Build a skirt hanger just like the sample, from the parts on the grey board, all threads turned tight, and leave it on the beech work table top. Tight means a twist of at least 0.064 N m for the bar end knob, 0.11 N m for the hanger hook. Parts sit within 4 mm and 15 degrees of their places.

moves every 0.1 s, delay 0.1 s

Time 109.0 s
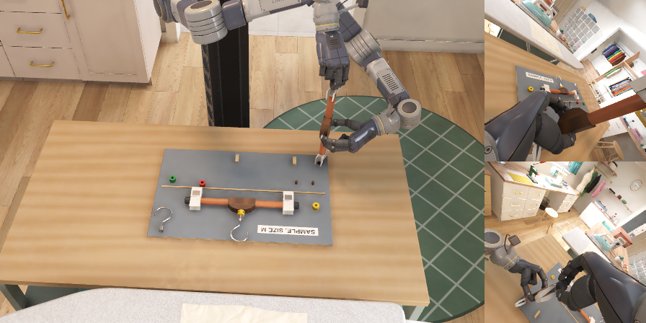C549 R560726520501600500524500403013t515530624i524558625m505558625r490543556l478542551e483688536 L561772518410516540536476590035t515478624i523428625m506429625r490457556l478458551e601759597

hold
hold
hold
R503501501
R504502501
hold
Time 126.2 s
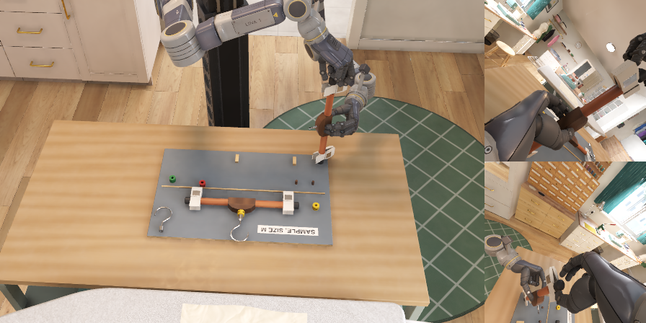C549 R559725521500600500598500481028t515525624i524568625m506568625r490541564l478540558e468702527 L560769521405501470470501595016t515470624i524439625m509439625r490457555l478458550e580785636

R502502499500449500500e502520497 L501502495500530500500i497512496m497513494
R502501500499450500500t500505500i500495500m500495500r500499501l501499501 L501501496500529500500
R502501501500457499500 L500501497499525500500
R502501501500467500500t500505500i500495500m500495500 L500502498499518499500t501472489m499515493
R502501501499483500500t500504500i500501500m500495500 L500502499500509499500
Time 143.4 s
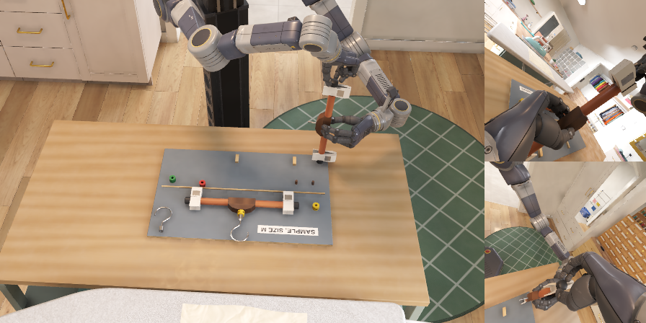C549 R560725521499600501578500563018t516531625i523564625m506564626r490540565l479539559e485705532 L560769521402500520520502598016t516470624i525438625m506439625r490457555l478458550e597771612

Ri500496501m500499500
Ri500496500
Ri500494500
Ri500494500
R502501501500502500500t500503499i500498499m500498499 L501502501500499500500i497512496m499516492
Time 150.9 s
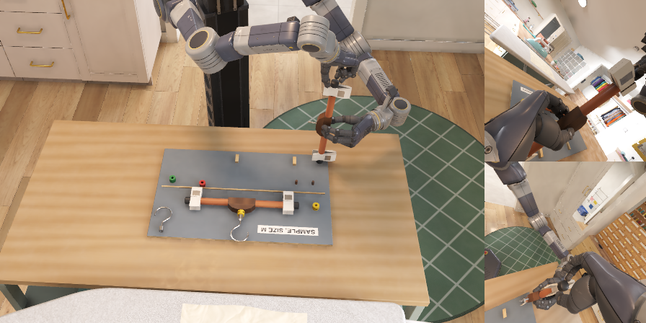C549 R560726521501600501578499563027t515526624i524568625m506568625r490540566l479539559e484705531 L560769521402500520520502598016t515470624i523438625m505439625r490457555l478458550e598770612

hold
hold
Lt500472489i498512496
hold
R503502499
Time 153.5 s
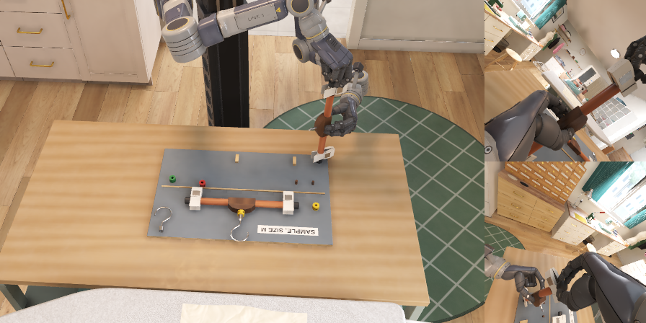C549 R560726522499600500574500433013t515531624i523557625m507561625r490540563l479539557e473692531 L559769521418501443443501582016t515470624i522439625m506439625r490457555l478458550e549790640

R503501500500549500500t501513496i499493497m499491496r500500497l501501498 L501504504501470500500t499471489i499511496m500515493e416482505
R503501501500543500500t501515495m499490496r500500497l500500498e514497506 L501505505501475500500
R503501502500533500500t501510497i499495498m500493497r500500499l500500499 L501505504501480500500
R503501501500519501500t500502500i500499500m500499500r500500501l500500501 L502504503500488500500t500470488m498513493
R503501500501507501500t500499500i500501500m500501500 L502504502500495499500
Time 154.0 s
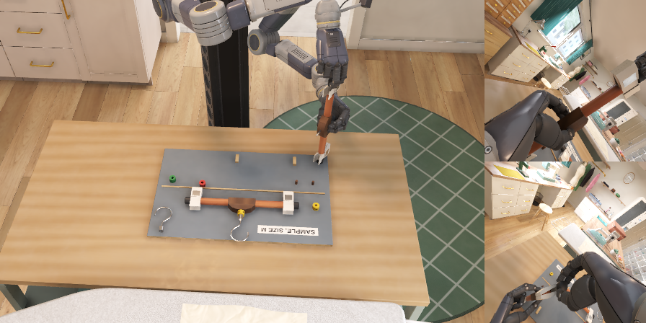C549 R560726522500600500508500400014t515531624i524557625m506561626r490540559l479540554e489690538 L560769521451501413413501549016t515471624i523440625m508440624r490457555l478458550e521782642

R503501500501502500500t500498500i500502500m500503500
R502502501500496500500t500497500i500503500m500503500 L502504501500502500500
R502502501500481500500t500495500i500507500m500505500r500500501 L503504501500510500500
R503501500500467500500t500497500i500509500m500505499r500500502l500500502e447504476 L504505500500519500500
R502500500500456500500i499508500r500501503 L504504498500525500500m500515493
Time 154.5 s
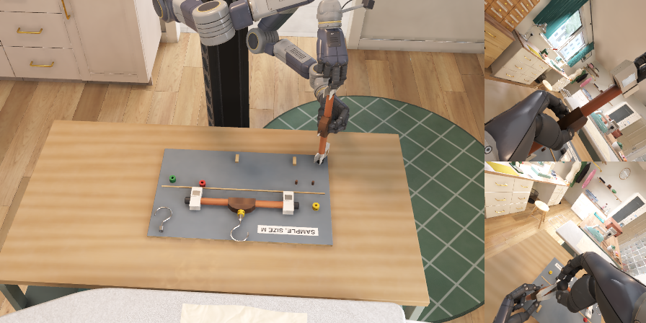C549 R560726522500600500523500403024t514526624i524563625m506567626r490540561l479540555e483691535 L560769521444501417417502556016t515470624i523439625m506439624r490457555l478458550e529786641

R502500501501450500500t501500500i499503500m500501500r500501503e439519475 L503504498501529500500
R502500500501448500500r500500502l500500502 L503505499501531500500
R502500500500448500500r500500502e454529483 L504504499500531500500m498514494e588496490
R502501500500449499500 L503504497500530500500
R502501499500449499500l500499501 L501504496500530500500
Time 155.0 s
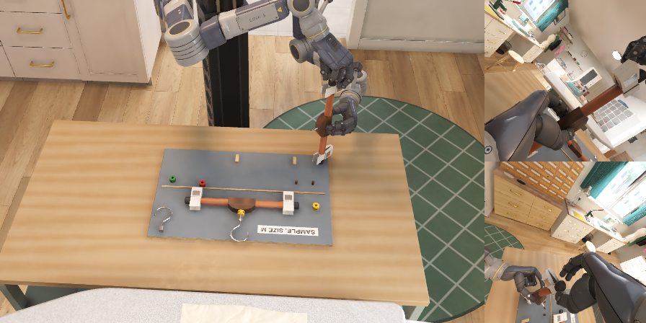C549 R560726522499600500592501462028t515525624i523568625m506569626r491540565l478540558e469702527 L560769521409500459459502591016t515470624i523439625m507439625r490457555l478458550e573787636

R501501498500449500500e492524496 L500504495501530499500
R501502499500448500500 L500504495501530499500
R502501501500453500500l501500501 L500503496500527500500
R503501501500461500500 L499503497500523500500
R503501501500475500500 L499502498500514499500
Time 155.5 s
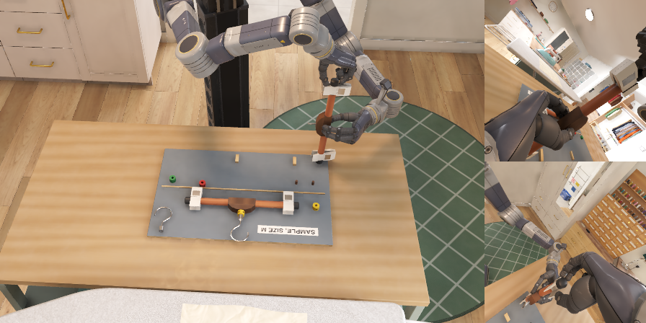C549 R560726521500600501587500550028t515525624i523568625m506569626r491541566l479539559e482707531 L560769521401500511511502599016t515470624i523439625m507439625r490457555l478458550e596773615

R502501501500490500500 L499502499500506499500
R501500500499498500500 Lt499472489m499515493
R501500500
hold
hold
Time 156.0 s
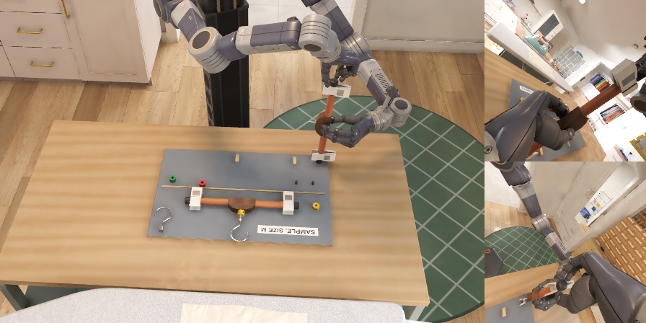C549 R560725521501600500578499563028t515525624i523568625m506569626r491541566l479539560e485707532 L560769521402501520520501598016t515470624i523439625m507439625r490457555l478458550e597771612

hold
hold
R503501500500500501500t500501500i500498500m500498500
Rt500504500i500495500m500494500
R503501501500500501500t500504500
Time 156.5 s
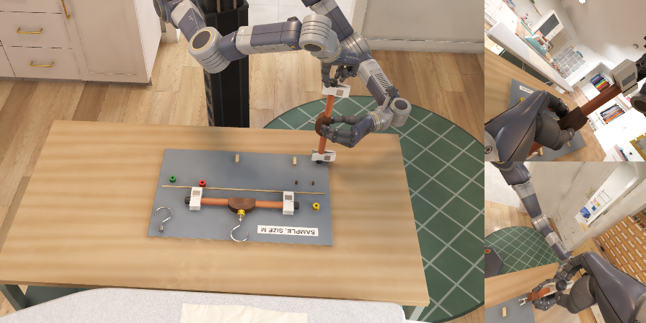C549 R560726521500600500578500563027t515526624i523567625m506568626r491541566l479539560e485706532 L560769521402501520520501598016t515470624i523439625m507439625r490457555l478458550e597771612

Rt500504500i500495500m500494500
Rt500504500i500495500m500494500
Rt500499500i500495500m500494500
Rt500500499i500499500m500499499
Rt501509498i499497499m500497498l500500499
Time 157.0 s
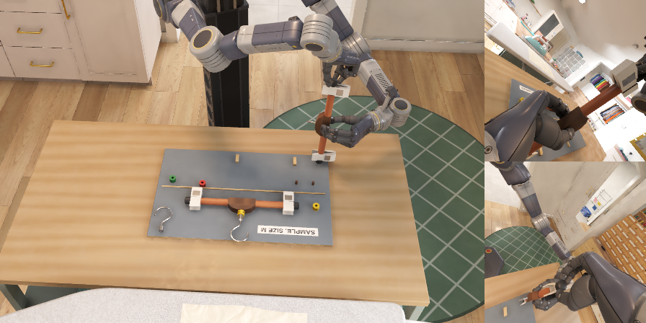C549 R560726522499600500578500563017t515528625i524560626m506559626r491541566l479539560e485706532 L560769521402501520520501598016t515470624i523439625m507439625r490457555l478458550e597771612

Rt502519495i499494498m500494497r499500497l500500497
Rt502523493i499491497m500490496
Ri499490496m500490495r500500497
Ri498488496m499489495r500500497l501500498
Rl501501498
Rr500500497l501501498
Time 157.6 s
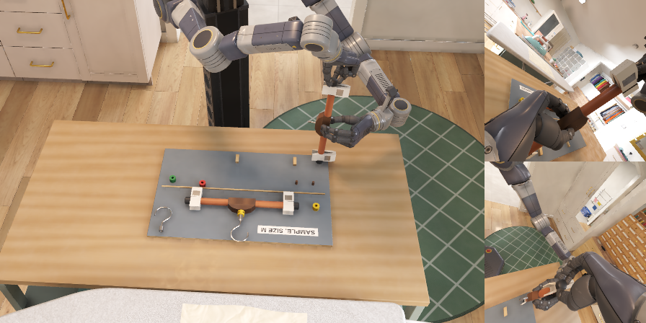C549 R560726521499600500578501563013t515531624i524560625m505559625r490541561l479540555e485706532 L560769521402501520520501598016t515470624i523439625m507439625r490457555l478458550e597771612

Ri498489496r500500497l500500498
R502499501
Rr500501497l500500498
Lt500471488
hold
Ri497489496r499501499l500501499
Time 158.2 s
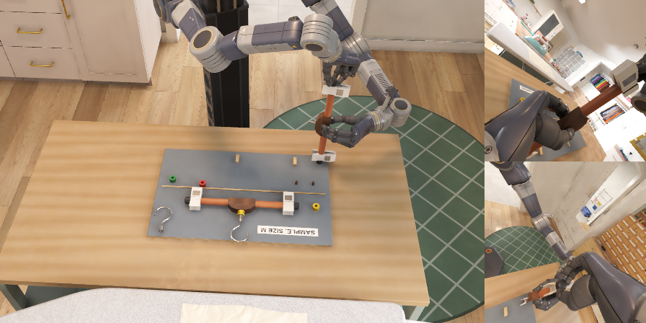C549 R560726522499600500578501563013t515532624i525560625m505559625r490541557l479540552e485706532 L560769521402501520520501598016t515470624i523439625m507439625r490457555l478458550e597771612

R502499501500506500500e473502489
R502499501500517500500
R501499501499525500500r500501499l500501499 L500503501
R501499501499528500500
R502499501500521500500
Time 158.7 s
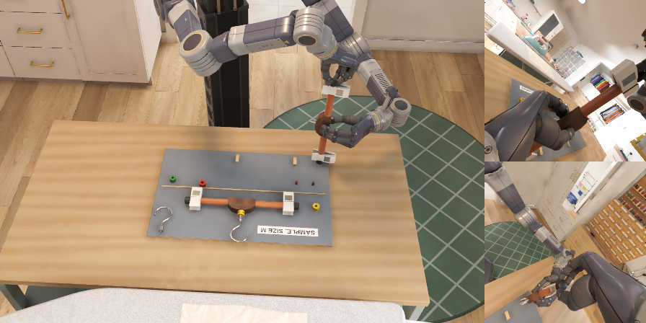C549 R560726522499600499594501534013t515531624i524560626m505559625r490542556l478542551e476707529 L560769521402501520520501598016t515470624i523439625m507439625r490457555l478458550e597771612

R502499501501510500500
hold
hold
hold
hold
R502500501500512500500
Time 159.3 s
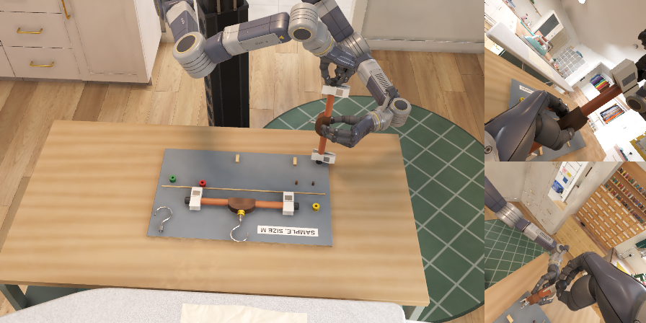C549 R560726522499600500597501526013t515531624i524560626m505559625r490543556l478542551e475708528 L560769521402501520520502598016t515470624i523439625m507439625r490457555l478458550e597771612

R502500501499523500500e465497493
R501499501499527500500
R502499501500525500500
R503499501500516500500
Lt501472489m498516492
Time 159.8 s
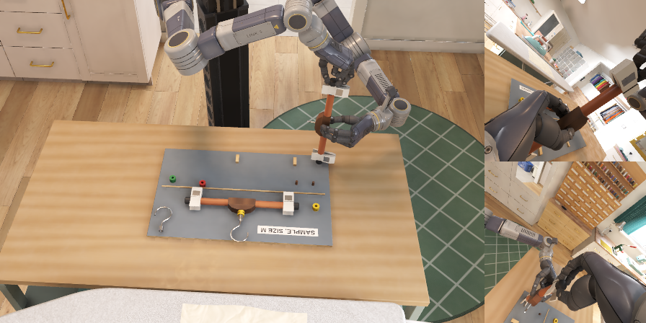C549 R560726522499600500599501486013t515531624i524560626m505559625r490543556l478542551e469703527 L560769521402501520520501598016t515470624i523439625m507439625r490457555l478458550e597772612

hold
hold
R501499501500512500500
R501499501500523500500
R502499502500527500500e478488498
